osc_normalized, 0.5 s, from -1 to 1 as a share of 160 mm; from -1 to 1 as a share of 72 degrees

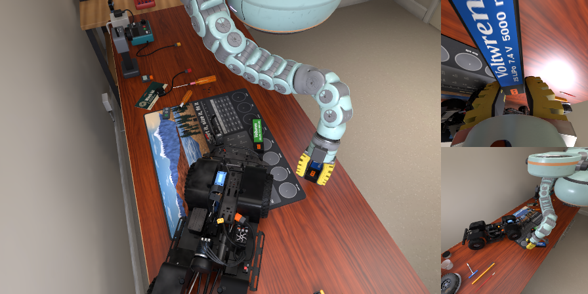R 88 452 78, 34 29 -89, -66 75 0, 31. Camera 423 814 792, -14 -60 -79, -95 30 -6

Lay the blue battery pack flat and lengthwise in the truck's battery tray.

[0.487, 0.224, 0.468, 0.034, -0.035, 0.113, 0.89]
